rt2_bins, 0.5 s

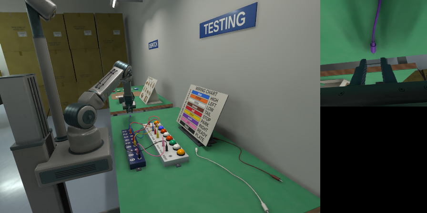R 360 652 51, 6 64 -77, -100 8 -1, 27. Base. Camera 196 -852 514, 28 92 -28, 95 -30 -6

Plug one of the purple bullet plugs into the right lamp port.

0 127 128 104 129 129 117 191 128 128 128
